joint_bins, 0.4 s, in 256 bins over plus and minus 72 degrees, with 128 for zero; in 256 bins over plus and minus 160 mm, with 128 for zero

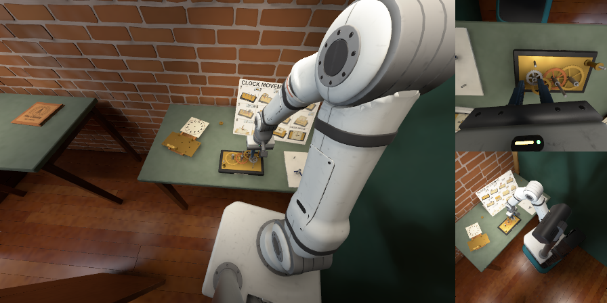R joints -22 18 134 0 28 5, 401 141 99, 0 0 -100, -30 95 0, 28. Torso joints 469. Base. Camera -9 169 708, 53 15 -83, 27 -96 0

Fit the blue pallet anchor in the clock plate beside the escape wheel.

144 123 132 129 129 65 64 128 128 128 128
